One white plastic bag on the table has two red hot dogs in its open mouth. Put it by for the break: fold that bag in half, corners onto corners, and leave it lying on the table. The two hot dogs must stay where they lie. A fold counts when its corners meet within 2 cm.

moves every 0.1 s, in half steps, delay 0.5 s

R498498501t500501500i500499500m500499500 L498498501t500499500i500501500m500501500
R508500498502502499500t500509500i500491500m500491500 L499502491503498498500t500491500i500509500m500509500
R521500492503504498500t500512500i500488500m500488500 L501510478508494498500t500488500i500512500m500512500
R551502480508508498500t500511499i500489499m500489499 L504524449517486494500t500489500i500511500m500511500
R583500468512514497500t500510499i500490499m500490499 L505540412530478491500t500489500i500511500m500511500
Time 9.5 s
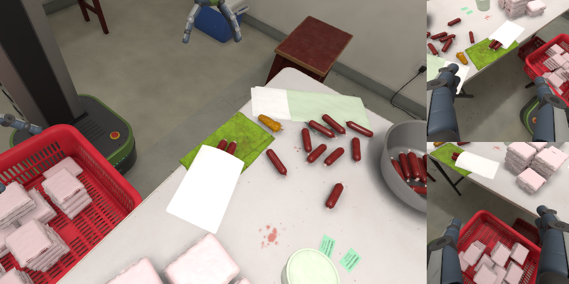C554 R423620318569572487495487401126t500425646i512574647m488574647e348563385 L516615421514569429401505485126t500575645i512426647m488426647e442558479

R611500462517520497500t500511500i500489500m500489500 L500544382534470486500t500489500i500511500m500511500
R626496465521522496500t500512500i500488500m500488500 L495540367532466480500t500489500i500511500m500511500
R631492473524524497500t500512500i500488500m500488500 L483526362525462475500t500489500i500511500m500511500
R632488482524524497500t500512500i500488500m500488500 L473512361517462473500t500489500i500511500m500511500
R631482492525524499500t500512500i500488500m500488500 L461498364508464474500t500489500i500511500m500511500
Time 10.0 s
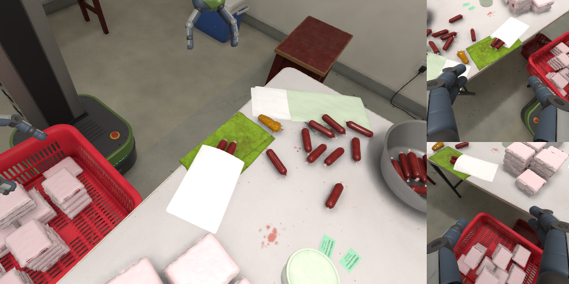C554 R428621316569571487492490401105t500438646i512560647m488560647e350562383 L516617416519573435402508480106t500562646i512439647m488439647e441558477

R632478501528524499500t500512500i500488500m500488500 L452486368499468475500t500489500i500511500m500511500
R633476510530526503500t500512500i500488500m500488500 L440478372490472476500t500489500i500512500m500512500
R632474520531526504500t500512500i500488500m500488500 L432472378485476479500t500488500i500512500m500512500
R631470530532526506500t500512500i500488500m500488500 L424468385480480482500t500493499i500505499m500505499
R626466540532526506500t500512500i500488500m500488500 L417464392476484484500t500479494i500516496m500516496
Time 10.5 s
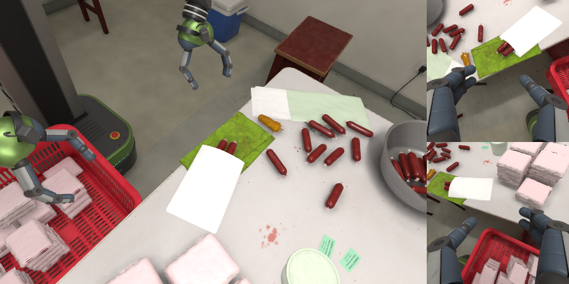C554 R456620309568572487475506403069t500456645i512543647m488543647e363557368 L515625387544580459413528460072t500545646i512456647m488456647e437559467

R605468541529524506500t500502500i500499500m500499500 L424466411476488487500t500493498i500505499m500505499
R576474536521518504500t500512496i500490497m500490497 L440472436480492491500t500483495i500514497m500514497
R542484523513510502500t500505500i500495500m500495500 L462482465488496496500t500509503i500495502m500495502
R518490515506504501500 Lt500510503
Rt500502500i500498500m500498500 L493496497497500499500
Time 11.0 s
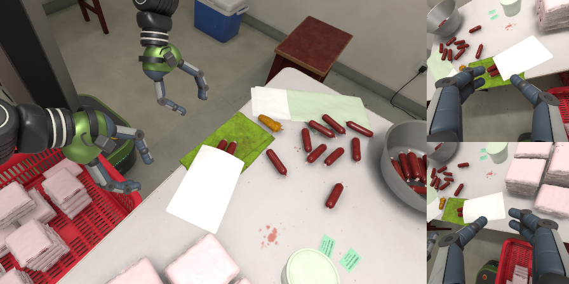C554 R485615312563577492457526413033t500475646i512525647m488525647e382546358 L502620360564568465428537441041t500529645i512471646m488471646e430559460

Rt500519491i500485494m500485494
Rt500499500i500499500m500499500
Ri500503502m500503502
Ri500507503m500507503
Rt500496502
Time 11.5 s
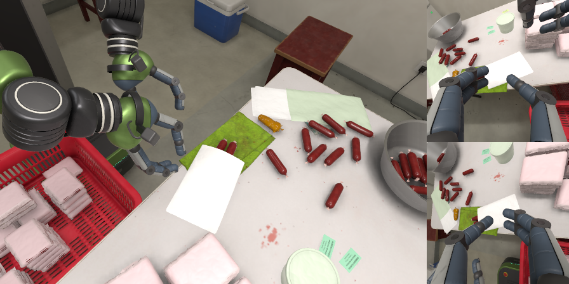C554 R498611318561579495448535422016t500483645i512517646m488517646e393537356 L493615349569561461433534434033t500526645i512475646m488475646e425559457

R495494503 L498496504
R493494504
hold
hold
R499496503
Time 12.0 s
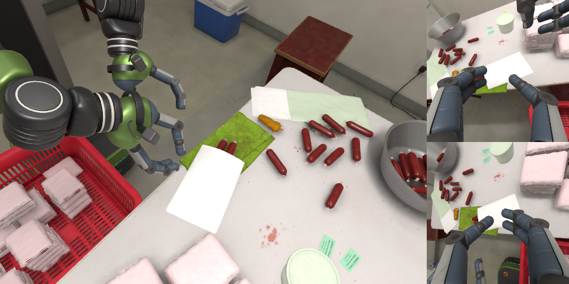C554 R498611318560580495448535422014t500484645i512515646m488515646e393537356 L493615349569561461433534434037t500528645i512473647m488473647e425559457

hold
R499498503
R498504504e505502497 L499506503e502506496
R498518504e505516497 L499520503e502520496
R498536504e507532496 L499538503e502536496
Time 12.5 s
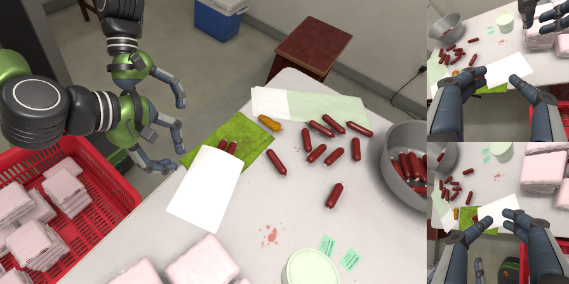C554 R497611318560580495448535422016t500483646i512516646m488516646e392539357 L493615349569561461433534434037t500528645i512473647m488473647e425559458

R497554502e509536492 L498554501e504546495
R498560501e513536490 L500560500e503550493
R498558501e511538491 L498560501e504550495
R499552503e506544494 L499552503e502550496
R498546504e503548498 L499548503e502550496
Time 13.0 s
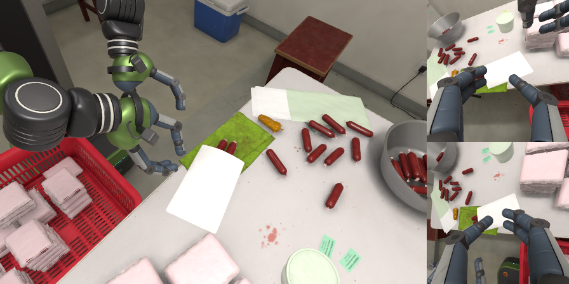C554 R498613318560579495448535422016t500483646i512516646m488516646e393539357 L493617349569561461433534434037t500528645i512473647m488473647e425560458

R498546504e503548498 L499546503e502550496
R498548504e505546497 L498550501e502550496
R497546502e503550498 L498546501e502552496
R498534501e497554502 L498536501e502550499
hold
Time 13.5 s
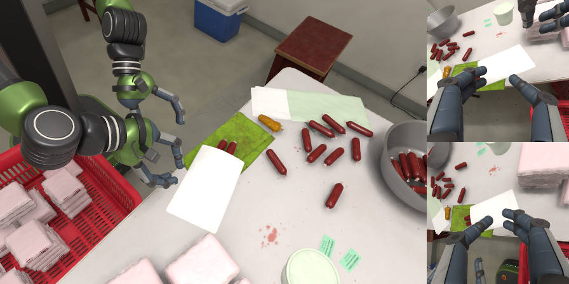C554 R498626318560579495448535422016t500483646i512516646m488516646e394549356 L493630349569561461433534434037t500528645i512473647m488473647e425570457

hold
hold
hold
R498498504
hold
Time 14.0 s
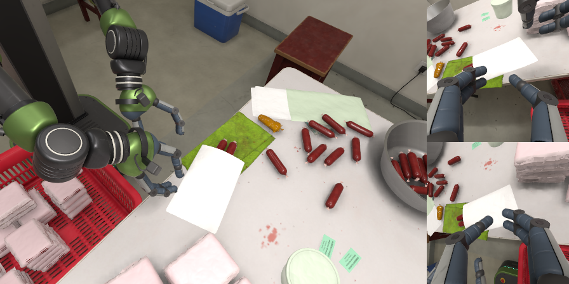C554 R498636318561579495448535422016t500483646i512516646m488516646e393561356 L493640349569561461433533434037t500528645i512473647m488473647e425582457

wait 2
Re502502499
hold
Re497516502 Le502512499
Re497520502 Le502516499
Re493528504 Le500522500
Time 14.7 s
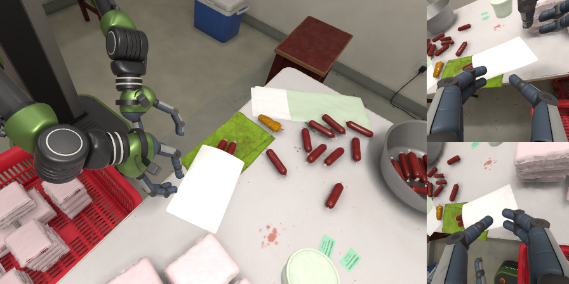C554 R498636318560580495448535422016t500483646i512516646m488516646e393563357 L493640349569561461433534434037t500528645i512473647m488473647e425584458

Re493528504 Le500522500
Re493532504 Le500524500
Re493534504 Le500528500
R499496503e493538504 L498496501e500532500
Re493540504 Le502534499
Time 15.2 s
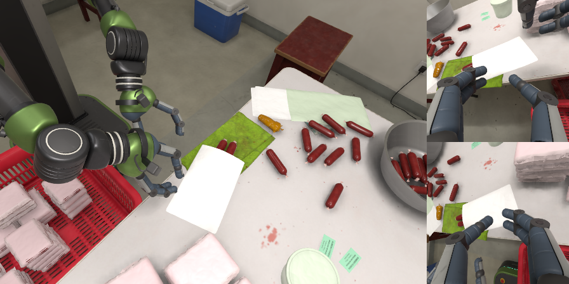C554 R498636318560580495448535422016t500483646i512516646m488516646e392566358 L493640349569561461433534434037t500528645i512473647m488473647e425585458

Re493544504 Le502536499
Re495546503 Le502540499
R498496501e495548503 Le502542499
Re497548502 L501496502e502544496
Re497550502 Le502546496
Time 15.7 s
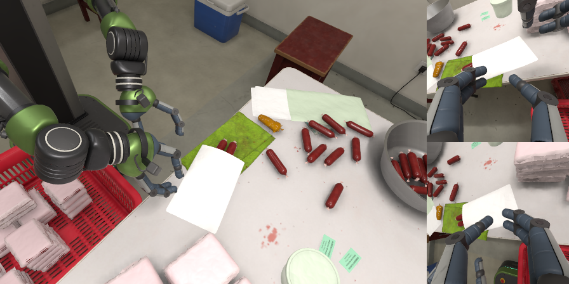C554 R498636318561579495448535422016t500483646i512516646m488516646e390574359 L493640349569561461433534434037t500528645i512473647m488473647e425591459

Re498550501 Le504548495
Re500552500 Le503548493
Re500550500 Le505548492
Re502550499 L498498501e505548492
Re503548498 Le505548492
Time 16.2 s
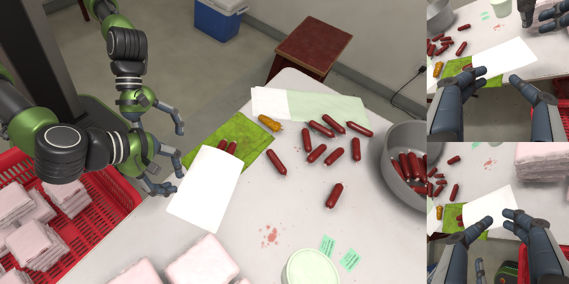C554 R498636318560579495448535422016t500483646i512516646m488516646e388585361 L492640349569561461433533434037t500528645i512473647m488473647e424600459

Re503548498 Le505548490
Re505548497 Le505548490
Re507548496 Le507548489
Re506546494 Le508548486
Re507546493 Le508546486
